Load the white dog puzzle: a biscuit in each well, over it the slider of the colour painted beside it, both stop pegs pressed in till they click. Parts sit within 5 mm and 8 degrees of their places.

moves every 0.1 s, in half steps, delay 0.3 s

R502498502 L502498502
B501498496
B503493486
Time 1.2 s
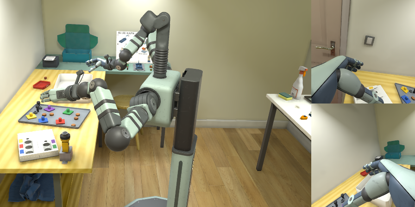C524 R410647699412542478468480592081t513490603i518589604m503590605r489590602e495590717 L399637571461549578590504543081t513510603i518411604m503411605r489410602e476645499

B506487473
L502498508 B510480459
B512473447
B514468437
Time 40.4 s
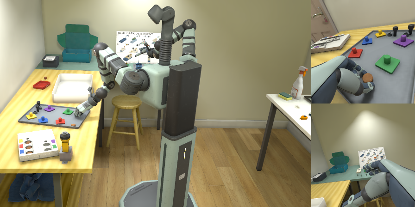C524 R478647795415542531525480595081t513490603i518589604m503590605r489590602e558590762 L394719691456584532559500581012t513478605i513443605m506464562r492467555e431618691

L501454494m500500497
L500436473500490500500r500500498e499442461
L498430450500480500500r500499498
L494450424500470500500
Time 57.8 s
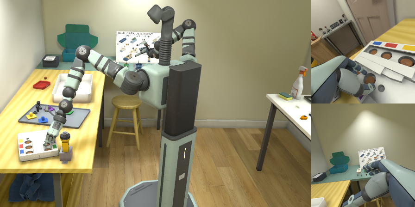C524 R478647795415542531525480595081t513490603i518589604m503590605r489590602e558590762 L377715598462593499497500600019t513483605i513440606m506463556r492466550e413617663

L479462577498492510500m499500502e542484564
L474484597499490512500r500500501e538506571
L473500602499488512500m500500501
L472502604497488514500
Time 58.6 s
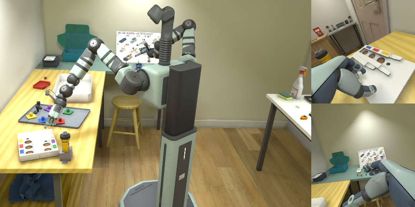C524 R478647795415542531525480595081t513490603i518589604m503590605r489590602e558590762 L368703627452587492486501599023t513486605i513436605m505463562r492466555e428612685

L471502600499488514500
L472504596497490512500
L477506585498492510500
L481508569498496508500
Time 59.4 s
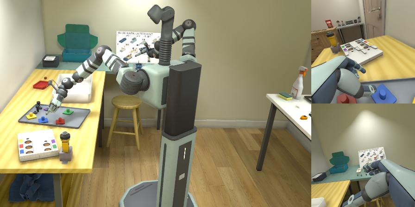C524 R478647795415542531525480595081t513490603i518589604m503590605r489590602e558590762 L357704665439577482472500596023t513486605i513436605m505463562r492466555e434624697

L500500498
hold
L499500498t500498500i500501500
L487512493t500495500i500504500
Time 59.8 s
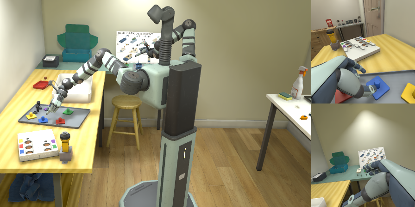C524 R478647795415542531525480595081t513490603i518589604m503590605r489590602e558590762 L356707669439577482471500596023t513486605i513436605m505463562r492466555e434628698

L476524490500500502500t500495500
L472534489t500495500i500504500
L478536490t500495500i500504500
L489530495t500495500i500504500
L497520497t500495500i500504500
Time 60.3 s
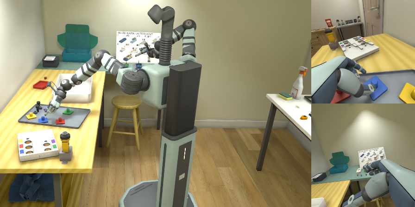C524 R478647795415542531525480595081t513490603i518589604m503590605r489590602e558590762 L353710668438577482471500596018t513482605i513440605m505463562r492466555e430634696

L500510498t500495500i500504500
Lt500495500i500504500
Lt499495500i500504500
Lt500499500i500501500
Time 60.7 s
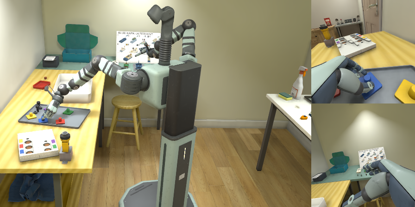C524 R478647795415542531525480595081t513490603i518589604m503590605r489590602e558590762 L350716667438576481471500596010t513476605i513444605m505463562r492466555e428638695

Lt500493498i501506498m500500499
Lt501487495i502512496m500500497r500500498
Lt502483493i503516494
L502496499m500500497r500500497
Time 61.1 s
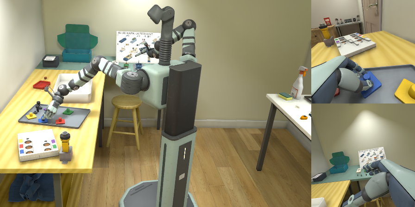C524 R478647795415542531525480595081t513490603i518589604m503590605r489590602e558590762 L350717667438576482471500596006t513473605i513446605m506463562r492466555e428638695

L502478499t501490497i501512497m500500497
L501458496t500494499i500507498r500500498
L500438484t501494499m500500497r500500498e512458503
L499432463t501493498r500500498
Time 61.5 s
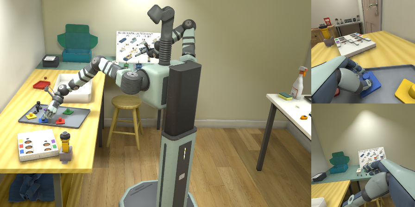C524 R478647795415542531525480595081t513490603i518589604m503590605r489590602e558590762 L350715667438577482471500596003t513471604i513447605m506463558r492466552e428637695

L493448435m500500498r500500498
L489474409m500500498r500499498
L488494396
L488500396500502500500
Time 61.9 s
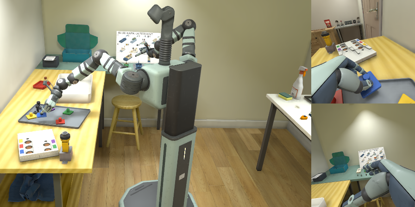C524 R479647795415542531525480595081t513490603i518589604m503590605r489590602e558590762 L349703660438576482472500596005t513472604i513447605m506463556r492466550e429627694

L490502399r500499499
L490502405
L492504416e471508466
L494508431e478512474
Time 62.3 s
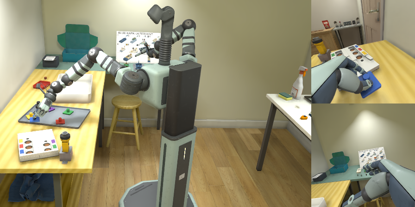C524 R478647795415542531525480595081t513490603i518589604m503590605r489590602e558590762 L346703641438576482472500596005t513472604i513447605m506463554r492465549e424624688

L496512450e482514479
L497514468e485516484
L499510485e493512494
hold
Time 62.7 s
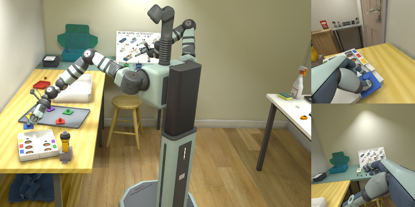C524 R478647795415542531525480595081t513490603i518589604m503590605r489590602e558590762 L344705623438577482472500596004t513472604i513447605m506463554r492464548e417626679

hold
hold
L500514500500496498500
L499528498500490498500
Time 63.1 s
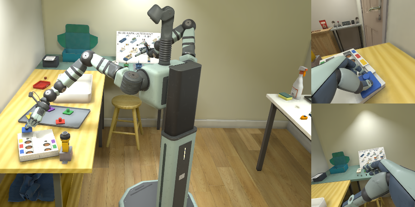C524 R478646795415542531525480595081t513490603i518589604m503590605r489590602e558590762 L344706622438576482472500596004t513472604i513447605m506463554r492464548e416627678

L500528490500490498500
L506518483
L513506472
L520500462
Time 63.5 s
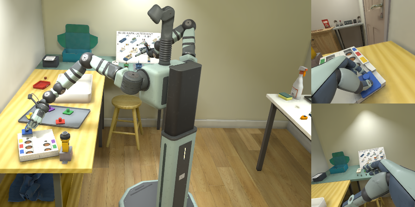C524 R478647795415542531525480595081t513490603i518589604m503590605r489590602e558590762 L343710621440577480468500595004t513472604i513447605m506463554r492464548e415630678

L525500448
L526498443
L531498433
L534498428e490496475
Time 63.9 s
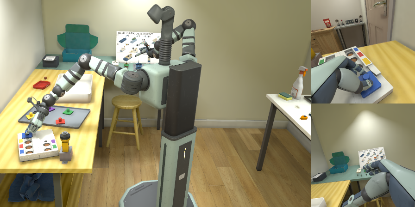C524 R478647795415542531525480595081t513490603i518589604m503590605r489590602e558590762 L346712615440577479467500595005t513472604i513447605m506463554r492464548e413631675

L535498426e488500472
L534498428e487498468
L534498428e486498464
L534498428e488500466
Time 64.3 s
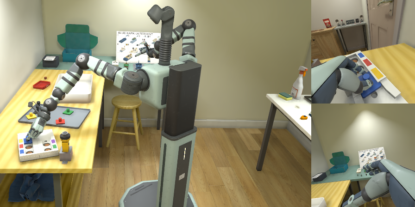C524 R478647795415542531525480595081t513490603i518589604m503590605r489590602e558590762 L353712599440577479468500595005t513472604i513447605m506463554r492464548e411629668

L530498437
L525496448
L520496462
L514498475
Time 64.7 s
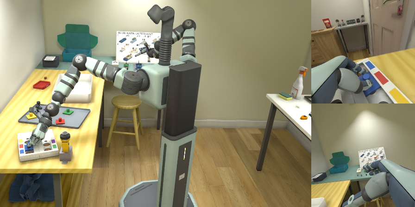C524 R478646795415542531525480595081t513490603i518589604m503590605r489590602e558590762 L358712586440577479468500595005t513472604i513447605m506463554r492464548e409629663

hold
L505496495
hold
L502498500
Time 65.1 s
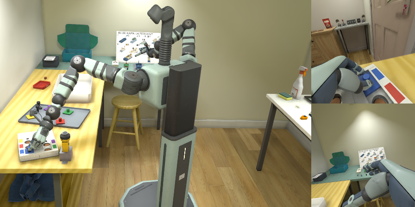C524 R478646795415542531525480595081t513490603i518589604m503590605r489590602e558590762 L362712578440577479468500595005t513472604i513447605m506463554r492464548e407629657

L502498500t501494499i501505499
Lt500498500i500502500
L502496500t500501500i500499500
L502496500
Lt500501500
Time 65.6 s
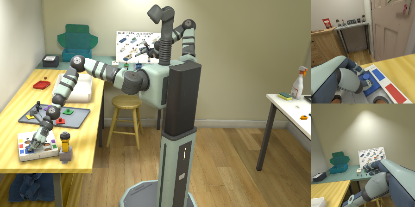C524 R478647795415542531525480595081t513490603i518589604m503590605r489590602e558590762 L362712578440577479468500595005t513473605i513447605m506463554r492464548e407629657

Lt500501500i500499500
Lt500503500i500497500
L502496500t500508500i500493500m500500502r500501502
L502492500t500510500i500491500m500500505r500501504
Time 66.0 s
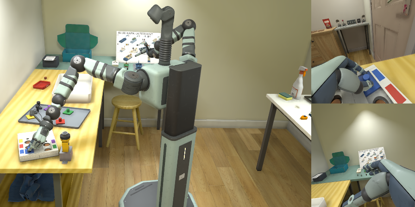C524 R478646795415542531525480595081t513490603i518589604m503590605r489590602e558590762 L362712578440577479468500595008t513474605i513445605m506463554r492464548e407629657

L504474501r500502505
L506454510i500497500m500500505r500501505
L510444535t500502500m500500504
L515444563500502498500r500500502
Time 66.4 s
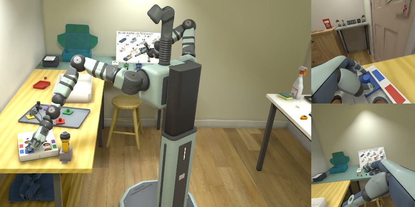C524 R478647795415542531525480595081t513490603i518589604m503590605r489590602e558590762 L362710578440577479468500595021t513483605i513437605m506463558r492466552e408627657

L520464587500504498500e541464570
L522488604500506498500e543482578
L522502611500506498500e545490577
L523504609500506498500e549490570
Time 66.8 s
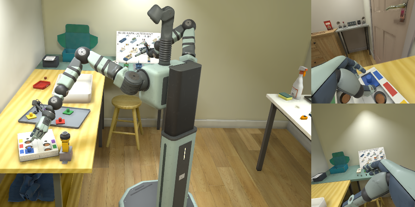C524 R478647795415542531525480595081t513490603i518589604m503590605r489590602e558590762 L364699590440578480469500595023t512485605i513436605m506463562r492466555e414617667

L525506607502506499500e552492566
L525506607502506499500
L523504609501508496500
L522504611501508496500
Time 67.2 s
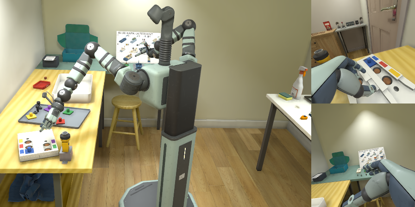C524 R478647795415542531525480595081t513490603i518589604m503590605r489590602e558590762 L368700611441579483473501596023t512485605i513436605m506463562r492466555e422615679

L522504611500508498500
L523506609500506498500e551492535
L523506609500506498500e535484515
L520506602502506499500e518480500
